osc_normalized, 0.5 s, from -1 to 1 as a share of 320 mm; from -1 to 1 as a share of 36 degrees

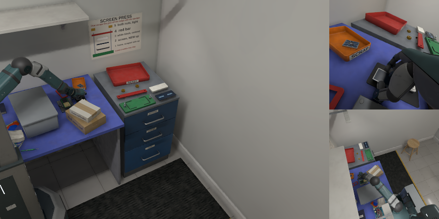R 372 -602 8, 38 -1 -93, -5 -100 -1, 17, tips 17 23 106, 17 68 108, 6 43 73. Base. Camera -1228 -138 1343, 59 -47 -66, -55 -83 9

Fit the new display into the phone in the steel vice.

[-0.002, 0.025, 0.067, 0.000, 0.000, 0.000, 0.95, 0.000, 0.010, 0.002, 0.001, -0.013, -0.001, 0.000, 0.000, -0.011, 0.000, 0.000, 0.000]
